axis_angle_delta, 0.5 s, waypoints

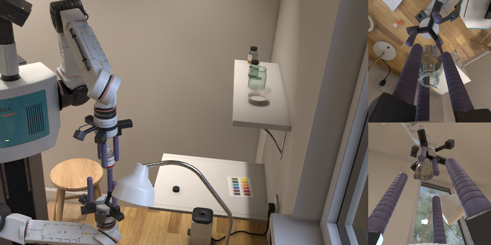R 579 81 370, 0 0 100, -35 -94 0, 75. L 578 93 435, 0 1 -100, -97 -25 0, 40. Camera 1595 -473 1202, -67 57 -48, 62 78 5

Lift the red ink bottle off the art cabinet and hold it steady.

right position: 0.0 0.1 0.1; rotation: -0.62 -0.74 0.27 0.1
left position: 0.1 -1.2 -5.9; rotation: -0.85 -0.44 0.29 0.3; gripper: 3.1
